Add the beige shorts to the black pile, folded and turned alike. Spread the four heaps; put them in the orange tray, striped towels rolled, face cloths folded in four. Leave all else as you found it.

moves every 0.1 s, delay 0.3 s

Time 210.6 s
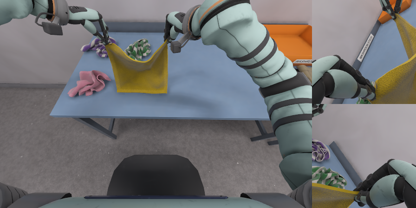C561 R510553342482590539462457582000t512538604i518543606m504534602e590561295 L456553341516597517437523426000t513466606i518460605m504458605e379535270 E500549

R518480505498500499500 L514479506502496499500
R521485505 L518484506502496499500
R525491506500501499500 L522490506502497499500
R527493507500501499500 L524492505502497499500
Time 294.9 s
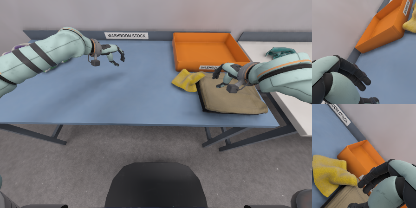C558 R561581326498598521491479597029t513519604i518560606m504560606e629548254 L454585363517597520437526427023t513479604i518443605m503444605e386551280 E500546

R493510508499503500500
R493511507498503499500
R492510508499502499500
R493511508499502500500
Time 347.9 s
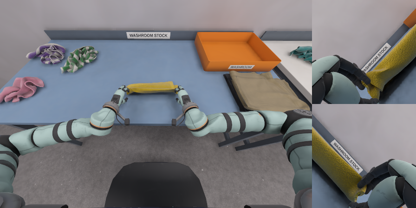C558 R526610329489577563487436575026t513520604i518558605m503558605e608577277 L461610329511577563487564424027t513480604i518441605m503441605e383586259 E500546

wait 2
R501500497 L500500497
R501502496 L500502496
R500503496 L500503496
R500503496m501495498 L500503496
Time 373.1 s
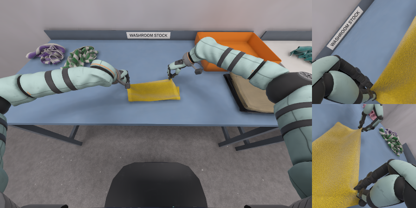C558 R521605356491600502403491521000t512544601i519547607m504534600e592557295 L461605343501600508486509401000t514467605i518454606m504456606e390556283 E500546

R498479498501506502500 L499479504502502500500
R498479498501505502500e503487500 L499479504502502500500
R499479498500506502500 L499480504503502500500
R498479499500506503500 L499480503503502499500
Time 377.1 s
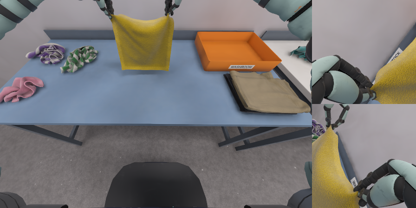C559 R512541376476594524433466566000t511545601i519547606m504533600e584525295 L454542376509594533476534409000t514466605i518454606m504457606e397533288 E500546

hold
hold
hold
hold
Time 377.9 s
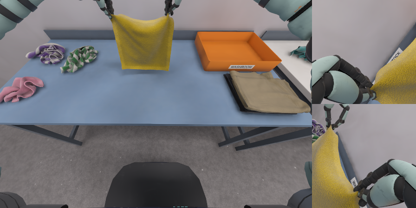C559 R512541376476594524433466566000t511545601i519547606m504533600e584525295 L454542376509594533476534409000t514466605i518454606m504457606e397533288 E500546

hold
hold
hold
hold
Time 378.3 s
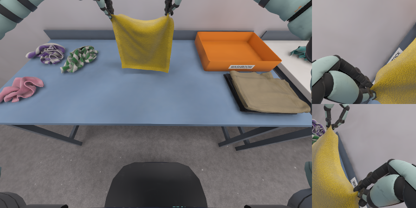C559 R512541376476594524433466566000t511545601i519547606m504533600e584525295 L454542376509594533476534409000t514466605i518454606m504457606e397533288 E500546

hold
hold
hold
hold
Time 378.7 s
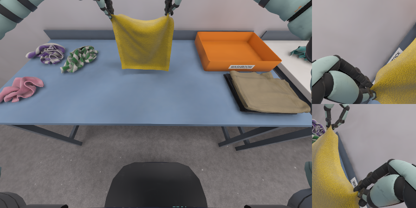C559 R512541376476594524433466566000t511545601i519547606m504533600e584525295 L454542376509594533476534409000t514466605i518454606m504457606e397533288 E500546

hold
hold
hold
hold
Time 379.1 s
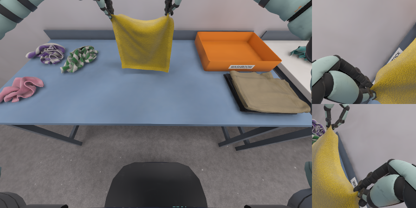C559 R512541376476594524433466566000t511545601i519547606m504533600e584525295 L454542376509594533476534409000t514466605i518454606m504457606e397533288 E500546

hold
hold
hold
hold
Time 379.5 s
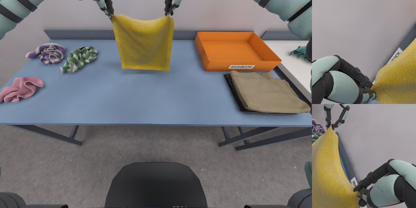C559 R512541376476594524433466566000t511545601i519547606m504533600e584525295 L454542376509594533476534409000t514466605i518454606m504457606e397533288 E500546

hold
R501499491499500499500 L500499491499499500500
R501500484 L500500483
R501499482499500499500 L501499480498499500500
R500499481499499498500 L501499481498499501500
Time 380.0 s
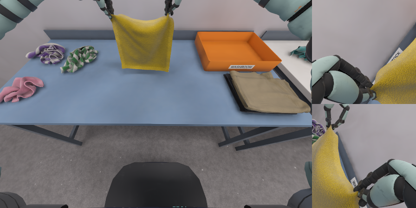C559 R512541375476594524433466566000t511545601i519547606m504533600e584525295 L454542375509594533476534409000t514466605i518454606m504457606e397533288 E500546

R500500482498499498500 L501500482498499501500
R500501483 L500500482497499500500
R501500483498500499500e506493495 L501500482497499500500
R501500482 L500500482498499501500
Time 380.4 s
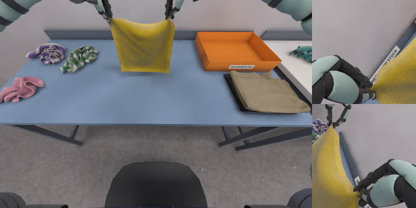C559 R512542368478595522432469566000t511545601i519547606m504533600e589523293 L454543368507595531477532408000t514466605i518454606m504457606e394532285 E500546

R500500481499499498500 L500499481498499501500
R500499482498499498500 L501499481498498500500
R500500482 L501500482498499500500
R500501482498500499500 L500500482498499500500
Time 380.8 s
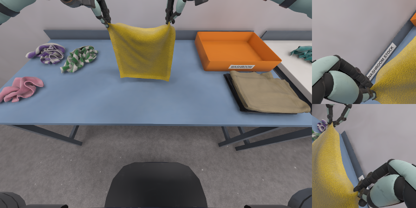C559 R512543361479596520432471567000t511545601i519547606m504533600e592520290 L454544360506596528479529407000t514466605i518454606m504457606e391530282 E500546

R501500482498499498500 L500499482497499500500
R500500482 L501499481497499501500
R500500482499500499500 L501500481498499501500
R501500483498500498500 L501500482498499500500
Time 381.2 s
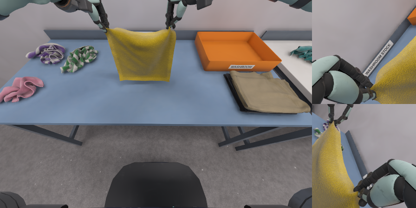C559 R512544353482597518431475567000t511545601i519547606m504533600e595518287 L454545352506597525481526405000t514466605i518454606m504457606e388529278 E500546

R501500483498499498500 L500500482498498500500
R500500482498499499500 L500500482497498500500
R500500482499499499500 L500499482
R500500483499499498500 L501500481498499501500
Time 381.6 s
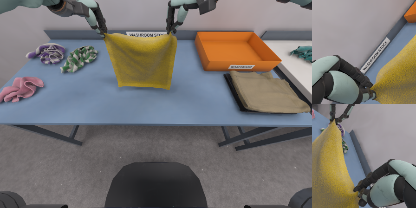C559 R512544346484597516430478567000t511545601i519547606m504533600e598517285 L454545344505597522483523404000t514466605i518454606m504457606e386527276 E500546

R500500482498500498500 L501500481498499501500
R500500482498500498500 L500500482497499500500
R500500483m500498499 L500500482497499501500
R500500483498499499500 L500500482498499501500
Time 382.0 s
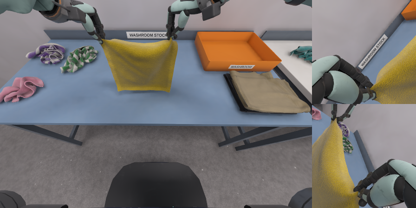C559 R512545338486598514428480567000t511545601i519547606m504533600e600515283 L454546336504598520485520403000t514466605i518454606m504457606e384525273 E500546

R501500482498499499500 L501500482498499500500
R501500482498500498500m500498499 L501499482498499500500
R500501482 L500499481498498501500
R500501482499499499500 L500500482497498501500
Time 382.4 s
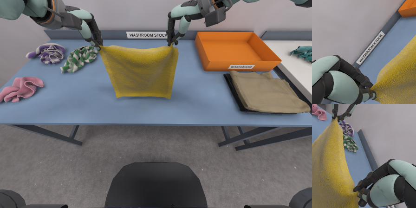C559 R512546331488599511428483567000t512545601i519547606m504533599e602514281 L454547329503599517486517402000t514466605i518454605m504457606e383523270 E500546

R500500483498499498500e501493495 L501500482497499500500
R500500483e499493496 L501500482498499500500
R500500482499499499500 L500500482498499500500
R501500483498499499500 L500500483498499501500
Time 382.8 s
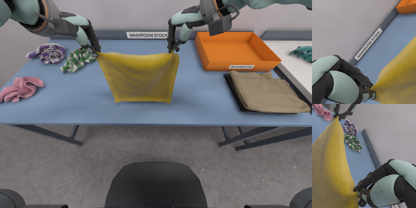C559 R513547324490599510427486567000t512545601i519546606m504533599e603512278 L454547321502599513488514402000t514466605i518454605m504457606e382521267 E500546

R501499490 L500499489
R500499497 L501499496499500500500
hold
hold
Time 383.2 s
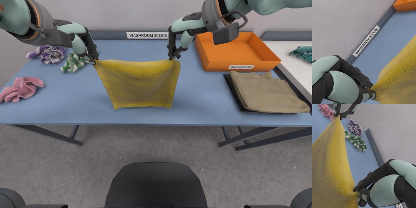C558 R513547317492599507426489567000t512545601i519546606m504533599e604510276 L454548314501599511490511401000t514466605i518454605m504457606e381519265 E500546

R500502500 L500502500
R501506501500499499500 L500505501
R501508502 L500507503
R500508503500499500500 L500508503
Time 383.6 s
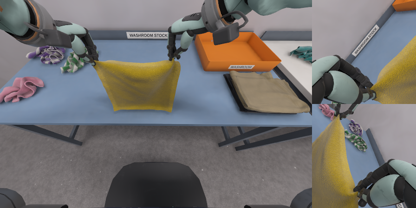C558 R513548317492599507426489567000t512545601i519546606m504533599e604510276 L455548314501599510490511401000t514466605i518454605m504457606e381519264 E500546

R500507503 L500508503
R500507503501499500500 L500507503
R500507503 L501506502
R500507502500499500500 L501507502
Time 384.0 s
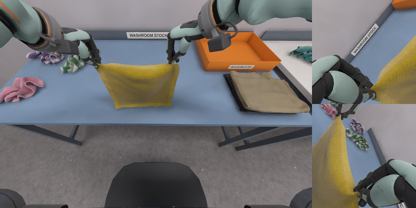C558 R513552318492600506425490566000t512545601i519546606m504533599e604512277 L454552315501599510490510401000t514466605i518454605m504457606e380520265 E500546

R501508502 L500508503
R501508503500499500500 L500508503
R500509506 L500508506
R500510510 L501510509
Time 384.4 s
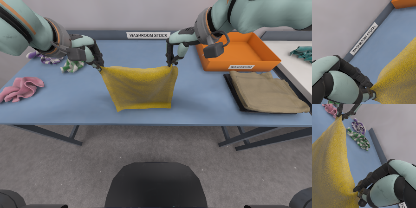C558 R513556320492599507424490564000t512545601i519546606m504533599e604514279 L454556317501599510490510401000t514466605i518454605m504457606e380522266 E500546

R500510511500499500500 L501511510
R501511510 L500511511
R501511510 L500510511499500500500
R500511510500499500500 L500510510
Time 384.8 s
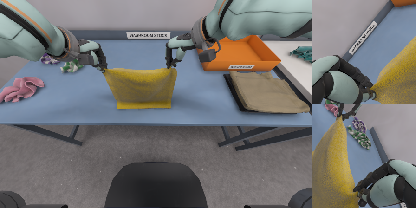C558 R513561324492600506424490564000t512545601i519546606m504533599e604517281 L455561321501599510490510401000t514466605i518454605m504457606e381525268 E500546

R500510511 L500511510
R500510511 L501511510
R500511510500499500500 L500510510
R501511510 L500510511
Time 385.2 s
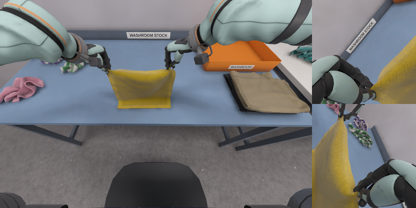C558 R513566329492600506423490562000t512545601i519546606m504533599e603521283 L454567326501600509490509401000t514466605i518454605m504457606e381528271 E500546

R501510510 L501511511500500500500
R500511510500500499500 L500510511
R500511511500499499500 L500511511500500500500
R500511512 L500511511
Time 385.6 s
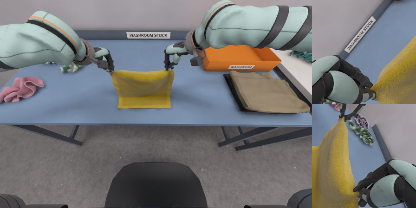C558 R513572334493600506422491562000t512545601i519546606m504533599e601524286 L454572331501600509490509401000t514466605i518454605m504457606e382532273 E500546

R500512512 L500511511
R501511512500499500500 L501511511500500500500
R501511511 L501511512
R500511511 L501512512
